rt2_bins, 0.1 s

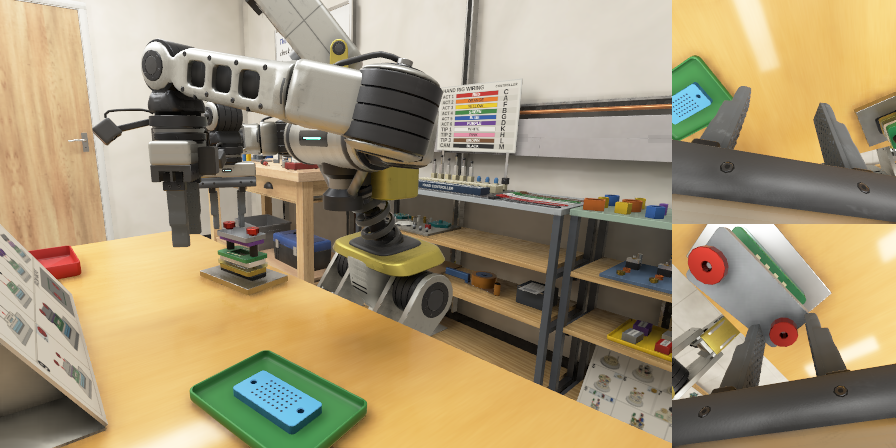R 284 -45 115, 0 0 -100, 97 -24 0, 38. L 416 194 161, 0 0 -100, -43 -90 0, 60. Base. Camera 531 752 290, -52 -82 -22, -84 54 0

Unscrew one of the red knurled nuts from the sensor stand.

0 128 129 128 128 128 86 166 128 128 128 128 128 128 116 128 128 128
